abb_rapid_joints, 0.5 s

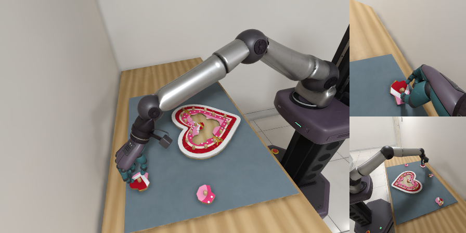R joints -1 62 19 45 -6 40 -19, 790 166 51, 0 0 -100, 88 47 0, 15, tips 15 26 124, 15 68 126, 6 44 74, -10 40 66, -21 39 60. Torso joints 565. Base. Camera 673 514 561, -7 -76 -64, -98 18 -11
MoveAbsJ [-1.5,61.8,19.4,44.6,-5.6,40.1,-19.4], vmax, fine, tool0;
g_MoveTo 14.6;
Set_thumb [15.3,26.1,124.3];
Set_index [15.3,67.8,125.6];
Set_middle [6.4,43.7,74.1];
Set_ring [-9.6,40.0,65.9];
Set_little [-21.1,39.5,59.8];
Set_torso [565.1];
Set_base [0.0,0.0,0.0];

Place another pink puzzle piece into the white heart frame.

MoveAbsJ [-1.2,62.3,19.5,46.1,-5.6,38.0,-19.7], vmax, fine, tool0;
g_MoveTo 6.8;
Set_thumb [15.3,31.1,124.3];
Set_index [15.3,61.9,125.6];
Set_middle [6.4,43.8,74.3];
Set_ring [-9.6,40.0,65.8];
Set_little [-20.9,39.5,60.0];
Set_base [-0.1,-0.1,0.0];
